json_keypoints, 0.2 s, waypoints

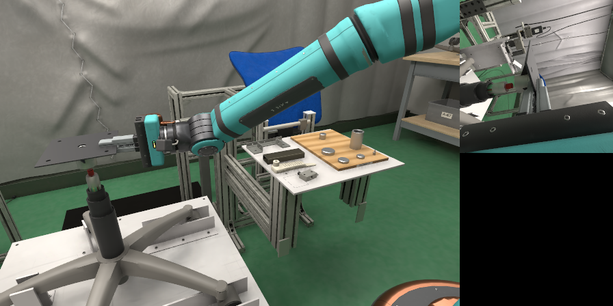R 537 740 232, 16 99 -1, 0 1 100, 3. Base. Camera -86 669 471, 85 -30 -43, -35 -94 -3
{"arm": {"points": [518.3, 621.8, 233.3, 537.4, 740.1, 220.8, 537.4, 740.3, 243.7]}, "base": [0.0, 0.0, 0.000]}

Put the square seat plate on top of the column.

{"arm": {"points": [518.3, 621.7, 231.5, 537.5, 740.3, 223.6, 537.4, 739.9, 243.6]}}
